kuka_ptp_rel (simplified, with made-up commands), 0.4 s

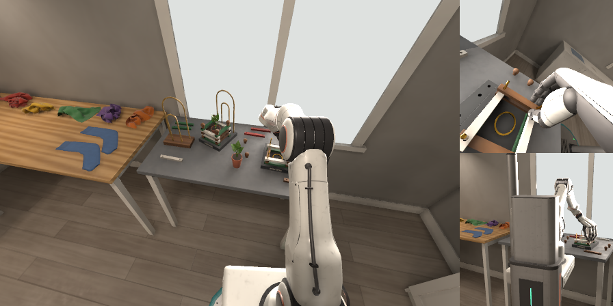R joints -1 46 76 -64 86 96, 710 -128 89, 2 -2 -100, -22 -98 2, 18, tips 21 47 177, 31 86 179, 6 86 178, -18 80 173, -39 83 155. Torso joints 502. Base. Camera 24 160 791, 71 3 -70, 4 -100 0

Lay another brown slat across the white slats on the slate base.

GRIP(28.4)
SET_thumb({thumb_x 0.9, thumb_y -4.4, thumb_z -0.4})
SET_index({index_x -1.1, index_y 3.4, index_z -1.0})
SET_middle({middle_x 0.0, middle_y 2.8, middle_z -0.2})
SET_ring({ring_x 0.0, ring_y 9.2, ring_z 0.0})
SET_little({little_x 0.0, little_y 8.2, little_z 0.0})
